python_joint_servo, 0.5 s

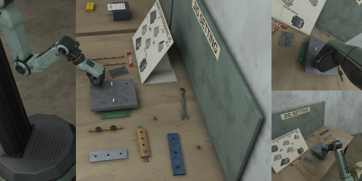R joints 19 -3 136 7 -96 -8, 482 -93 69, 0 0 -100, 99 -14 0, 0, tips 19 44 149, 22 68 150, 8 54 76, -14 52 67. Torso joints 631. Base. Camera 776 -1307 1223, -6 71 -70, 100 8 0
arm.servo_j([0.329, -0.055, 2.365, 0.115, -1.671, -0.141])
arm.gripper.move(0.000)
arm.move_thumb(0.019, 0.044, 0.149)
arm.move_index(0.022, 0.068, 0.150)
arm.move_middle(0.008, 0.054, 0.076)
arm.move_ring(-0.014, 0.052, 0.067)
torso.move(0.631)
base.move(0.000, 0.000, 0.000)

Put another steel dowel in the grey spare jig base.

arm.servo_j([0.317, -0.050, 2.364, 0.107, -1.676, -0.131])
arm.move_thumb(0.022, 0.055, 0.145)
arm.move_index(0.024, 0.057, 0.146)
